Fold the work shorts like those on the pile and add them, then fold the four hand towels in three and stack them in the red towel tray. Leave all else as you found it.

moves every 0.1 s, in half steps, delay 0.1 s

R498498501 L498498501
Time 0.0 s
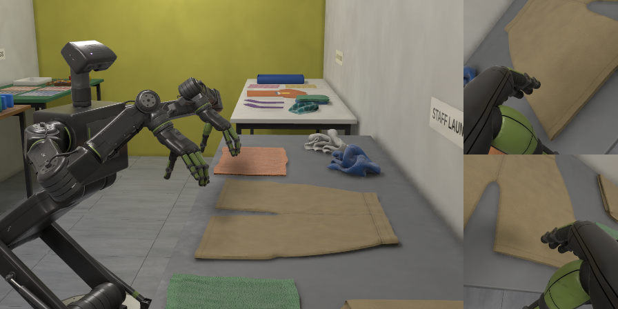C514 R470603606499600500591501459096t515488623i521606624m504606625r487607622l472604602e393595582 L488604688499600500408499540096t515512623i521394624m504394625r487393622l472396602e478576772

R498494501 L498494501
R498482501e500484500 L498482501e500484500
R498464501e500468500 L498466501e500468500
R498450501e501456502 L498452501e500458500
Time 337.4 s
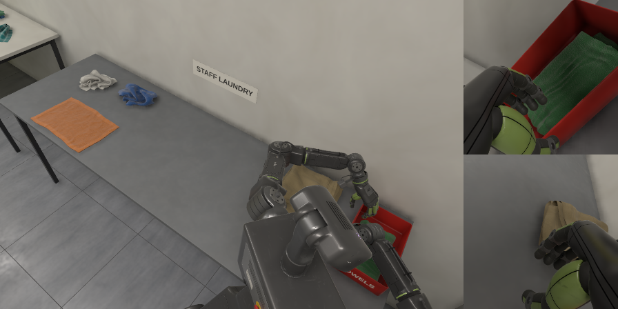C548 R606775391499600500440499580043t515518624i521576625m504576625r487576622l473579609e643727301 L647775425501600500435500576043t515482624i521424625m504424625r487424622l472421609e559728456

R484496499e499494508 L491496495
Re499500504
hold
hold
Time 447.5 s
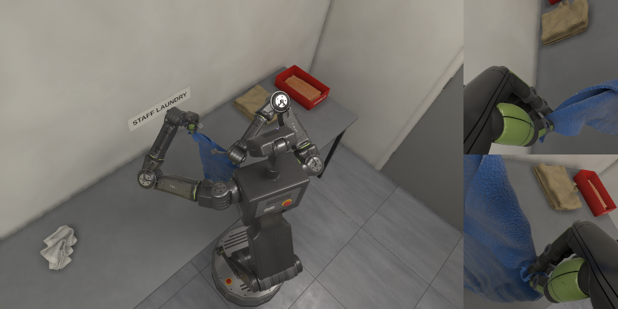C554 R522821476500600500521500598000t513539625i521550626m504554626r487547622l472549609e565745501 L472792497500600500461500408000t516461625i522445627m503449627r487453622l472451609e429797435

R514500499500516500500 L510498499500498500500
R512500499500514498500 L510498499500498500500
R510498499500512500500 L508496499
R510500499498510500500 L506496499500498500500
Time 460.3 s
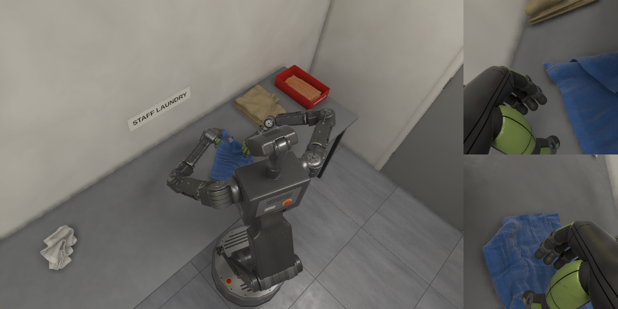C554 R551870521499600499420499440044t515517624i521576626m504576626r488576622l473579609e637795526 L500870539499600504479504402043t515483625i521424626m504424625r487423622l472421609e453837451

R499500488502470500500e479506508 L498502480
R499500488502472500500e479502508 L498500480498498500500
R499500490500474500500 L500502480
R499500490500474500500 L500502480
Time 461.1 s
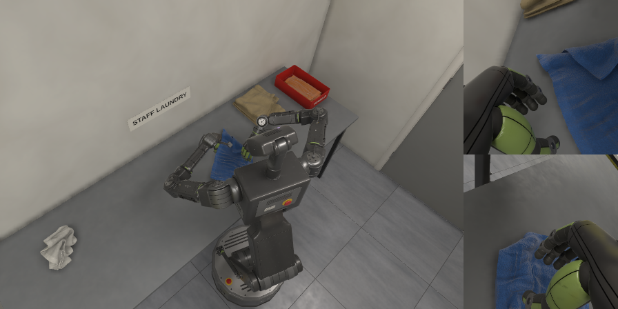C554 R550871518499600499449499414044t515517624i521576626m504576626r488576622l473579609e630797528 L500871532499600502480502402043t515483625i521424626m504424625r487423622l472421609e450838447

R501500490500478498500 L502502484
R499502490500478498500 L500504484498500500500
R499502492500478500500 L497504486
R499502492500480500500e475500506 L499502486498498500500
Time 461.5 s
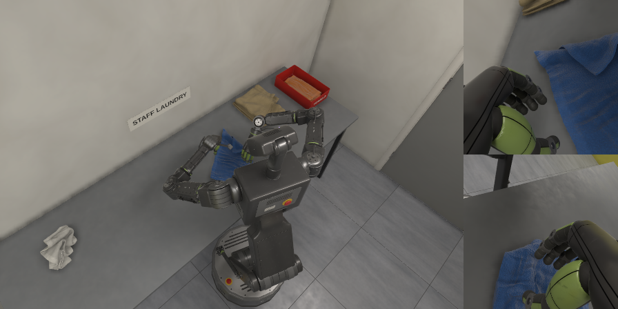C554 R550871516500600500466499406044t515517624i521576626m504576626r488576622l473579609e624799529 L499872528499600501481501402043t515483625i521424626m504424625r487423622l472421609e449839444

R499502492500480500500e475496506 L501502486
R499500492502480500500 L501502486
hold
R500498496
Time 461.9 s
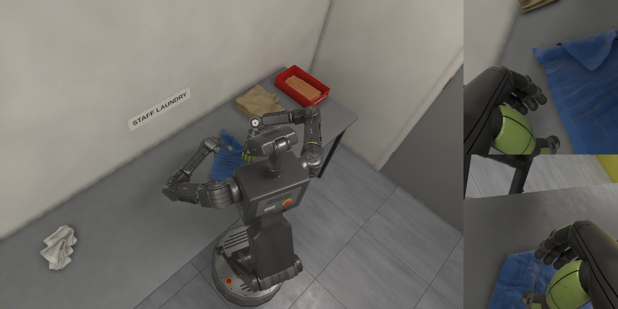C554 R550872515500600500478500402044t515517624i521576626m504576626r488576622l473579609e621798530 L500873526500600501482501402043t515483625i521424626m504424625r487423622l472421609e449839442

L500498498
hold
L500498498500500498500
hold
R500506500500498500500 L500504498
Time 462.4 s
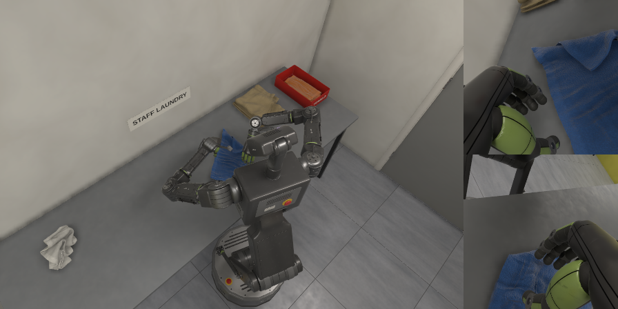C554 R550872515500600500478500402044t515517624i521576626m504576626r488576622l473579609e621798530 L500873526500600501482501402043t515483625i521424626m504424625r487423622l472421609e449839442

R500518504 L500516500
R501534506 L500532500
R501552510500498500500 L500548502500498500500
R501564510 L500560500
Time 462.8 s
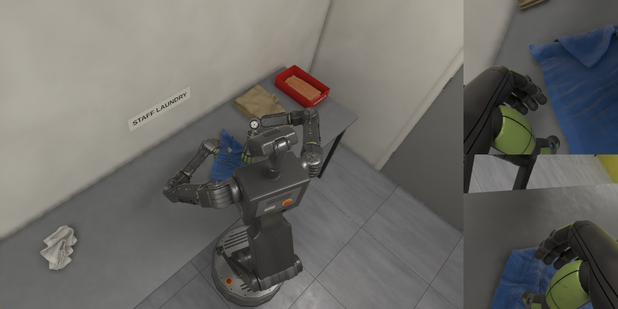C554 R550880516500600500479500402044t515517624i521576626m504576626r488576622l473579609e619803530 L499880526500600500483500402043t515483625i521424626m504424625r487423622l472421609e450842441

R499566506500498500500e478534498 L502564500
R500558500 L502556498
R500542498 L500542498
R500524498 L500524498
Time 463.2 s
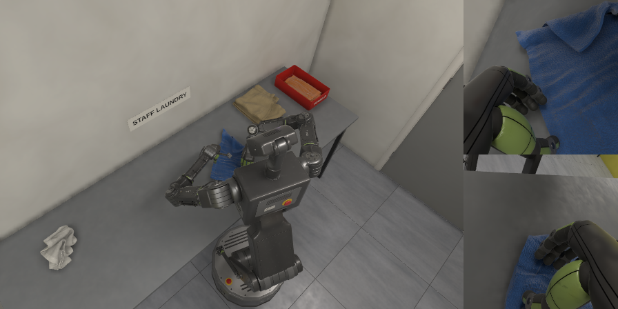C554 R550892517500600499480499402044t515517624i521576626m504576626r488576622l473579609e615810529 L499892527501600500483500401043t515483625i521424626m504424625r487423622l472421609e453846438

R500508498 L502510498500498500500
R500500498
hold
hold
hold
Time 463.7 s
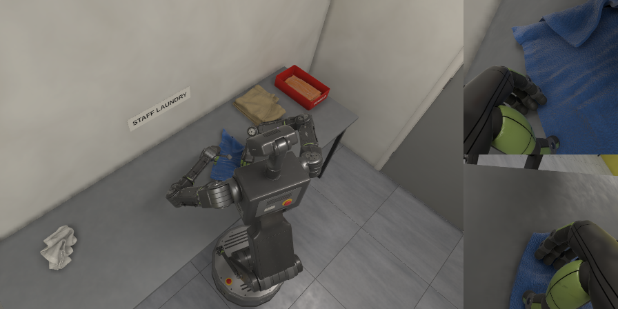C554 R550894517500600500480500402044t515517624i521576626m504576626r488576622l473579609e615810529 L500894526501600500484500401043t515483625i521424626m504424625r487423622l472421609e453847438

hold
R502496500 L500496500
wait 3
R500500498 L502500498
R500502498 L502502498
R500504498 L500504498
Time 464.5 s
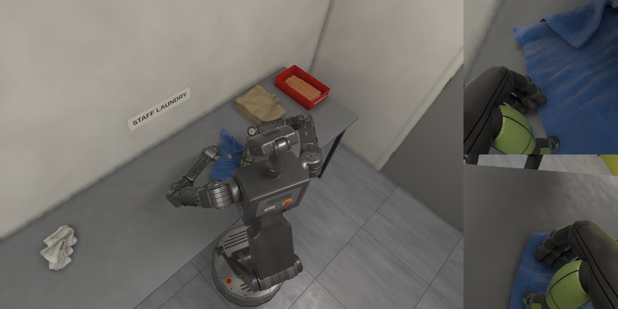C554 R550894517500600500480500402044t515517624i521576626m504576626r488576622l473579609e615811529 L500894527501600500484500401043t515483625i521424626m504424625r487423622l472421609e453847438

R500504498 L500504498
R500504498 L500504498
R500504498 L500506498
R500506498 L500506498
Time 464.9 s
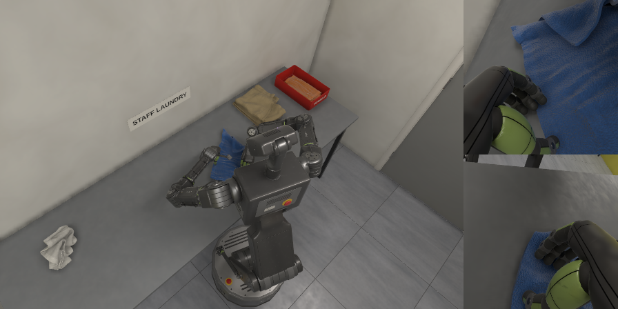C554 R550895517500600500480500402044t515517624i521576626m504576626r488576622l473579609e615811529 L500895527501600500484500401043t515482625i521424626m504424625r487423622l472421609e454847438

hold
Rt501501501 Lm500499500
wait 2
Rt500506500i500495500m500495500r500495500l500495500 Lt500495500i500505500m500505500r500505500l500505500
hold
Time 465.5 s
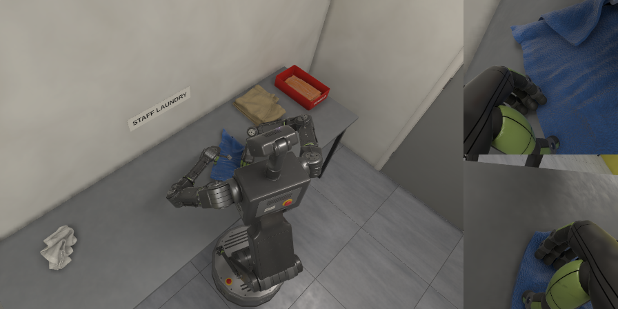C554 R550895517500600500480500402044t515517625i521576625m504576625r488576622l473579609e615811529 L500895527501600500484500401043t515483625i521424626m504424625r487423622l472421609e454847438

R502504498502500500500i500495500m500495500r500495500 Lt500495500i500505500r500505500l500505500
Rt500506500i500494500m500495500r500495500l500495500 L500506498498500500500t500495500i500506500m500505500r500505500l500505500
Rt500506500m500495500r500495500l500495500 Lt500495500i500506500m500505500r500505500l500505500
Ri500494500m500495500r500495500l500495500 Lt500495500i500506500r500505500l500505500
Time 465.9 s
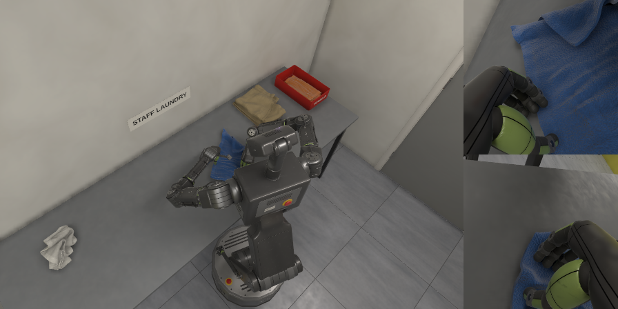C554 R550895517499600501480500402032t515523625i521570626m504570625r488569622l473572609e615811529 L500895527501600500484500401033t515479625i521430626m504430625r487430622l472428609e454847439

R502506498t500506500i500494500m500495500r500495500l500495500 L500504498t500494500i500506500m500505501r500505500l500505500
Rt500506500i500494500m500495500r500495500l500495500 Lt500494500i500506500r500505500l500505500
R502504498t500507500i500494500m500495500r500495500l500495500 Lt500493500i500506500m500505500r500505500l500505500
Rt500507499i500494500m500495500r500495500l500495500 L500506496t500493500i500507500m500506500r500505500l500505500
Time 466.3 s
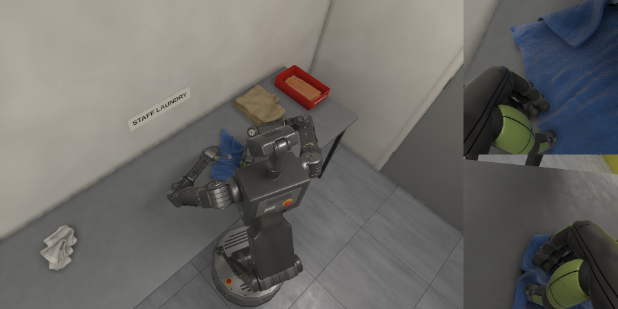C554 R550895517499600501480500402020t515528625i521563626m504563625r488563622l473566609e615811529 L500895527501600500484500401022t515474625i521437626m504436626r487437622l472434609e454847439

Rt500507499i500494499m500495500r500495500l500495500 Lt500493500i500507500m500506500r500505500l500505500
Rt500507499i500493499m500495500r500495500l500495500 Lt501493499i500507499m500505500r500505500l500505500
Ri500494500m500495500r500495500l500495500 Lt501493499i500508499m500506499r500505500l501505500
Rt501505500m500495500r500495500l500495500 Lt501493499i500507499m500506500r500505500l501505500
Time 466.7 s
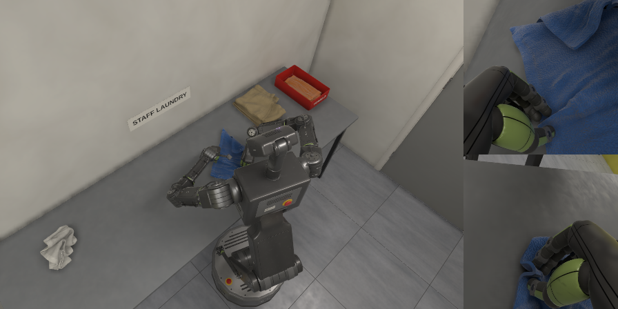C554 R550895517499600501480500402008t514534625i521557625m504558625r488557622l472560609e615811529 L500895527501600500484500401009t515467625i521444626m504443625r487443622l472441609e454847439

Rt501501500i500494500m500495500r500494500l500495500 Li500506499m500505500r500505500l500505500
Ri500493499m500494500r500494500l500494500 Lt500499500i500507499m500505500r500505500l500505500
Ri500492498m500493499r500494500l500494500 Lm500506499r500506500l500505500
Ri500497499m500493499l500495500 Lm500506499r500505500l500505500
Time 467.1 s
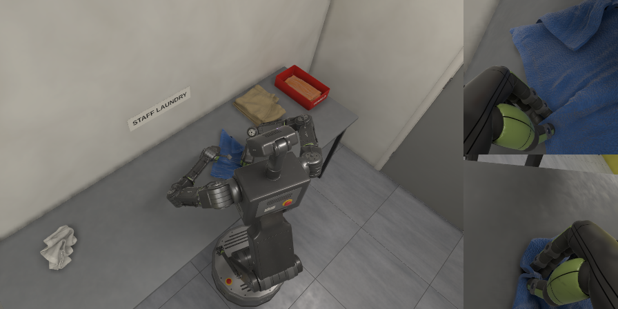C554 R550895517499600500480500402006t515532625i521553626m504554626r487550622l472553609e615811529 L500895527501600500484500401004t515467625i521448626m504448626r487449622l472447609e454847439

Rt501510497i499494498m500497498 Lt500488497i499505498m501503498
R504504500500500498500t502523493i499488496m501495497 L500506496t502475492i499511496m501505497
Rt504534486i498482492m501492495 Lt504464485i498517492m501508495
Rt505537484i498480491m501490495 Lt504462483i498518492m501509495
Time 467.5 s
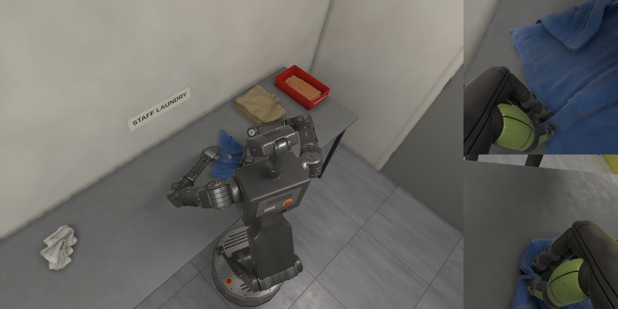C554 R550895517500600501480500402004t515533625i522551626m504552626r487547622l472549609e615811529 L500895527501600500484500401002t516466625i522450625m504449626r487453622l472451609e454847439

Rt505536483 Li497519491m501510495
hold
Rt505536483m501489494
hold
Ri498480490
Rt505536483
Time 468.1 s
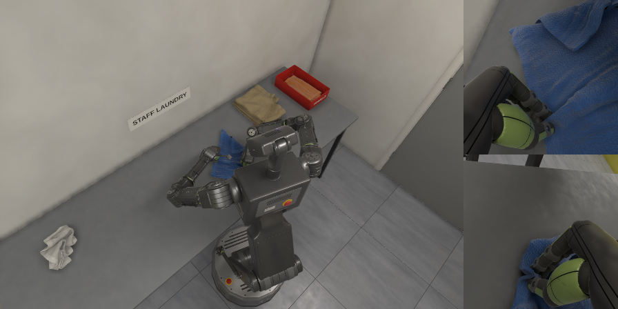C554 R550895517500600501480501402003t515534625i521551626m505553626r487548622l472549609e615811529 L500895527501600500484500401001t515465625i521449626m505449626r487453622l472451609e454847439

R502498500 L500498498
R504488500 L502488500
R506478503 L502478502
R504470502 L504470502
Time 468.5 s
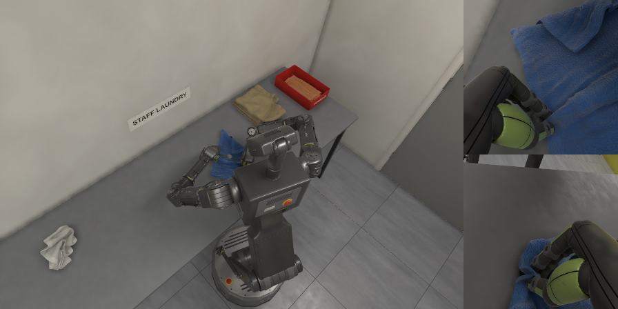C554 R550893518500600500480500402003t515534625i522551626m505553626r487548622l472549609e616810529 L500893527501600499484499401000t515464625i521449626m505449626r487453622l472451609e454846439

R504466502 L504464502
R504462502 L504460502
R504458504 L502458504
R503454506e508474503 L502454504
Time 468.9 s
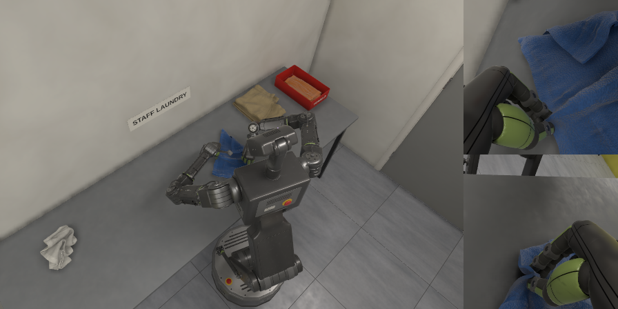C554 R551885519500600501480501402003t515534625i522551626m505553626r487548622l472549609e618806530 L500885528501600499484500401000t515464625i521449626m505449626r487453622l472451609e453844442

R502448504e508470503 L501448506
R500444504e506472503 L499442506
R498436504e506466503 L498434504
R496430502 L496428504500502500500
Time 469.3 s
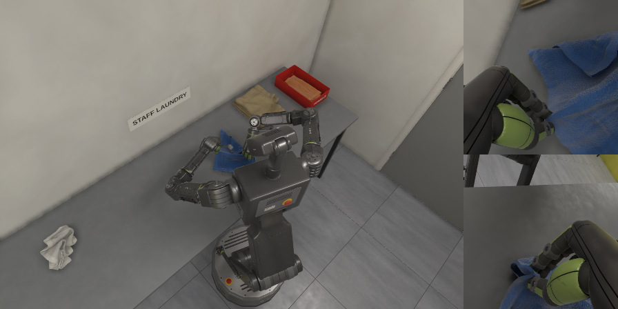C554 R551873521500600500480500402003t515534625i522551626m505553626r487548622l472549609e620799530 L500873530501600499484500401000t515464625i521449626m505449626r487453622l472451609e451840446

R496422502500502500500 L494420503
R494414501 L492414503500502502500
R490408501500502500500e500456500 L489408505500504502500e496478520
R488404499500502500500e496452500 L489402505e489452529
